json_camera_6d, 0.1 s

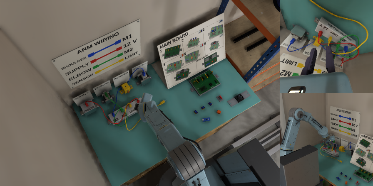R 5 76 1222, -17 -2 98, -30 95 -3, 26. Base. Camera 1306, -1 -38 -93
{"arm": {"position": [0.005, 0.076, 1.222], "rotation": [0.938, 0.300, 0.172, -0.299, 0.954, -0.033], "gripper": 0.026}, "base": [0.000, 0.000, 0.000]}

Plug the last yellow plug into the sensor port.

{"arm": {"position": [0.033, 0.056, 1.226], "rotation": [0.999, -0.042, -0.017, 0.042, 0.999, 0.028], "gripper": 0.026}, "base": [0.000, 0.000, 0.000]}
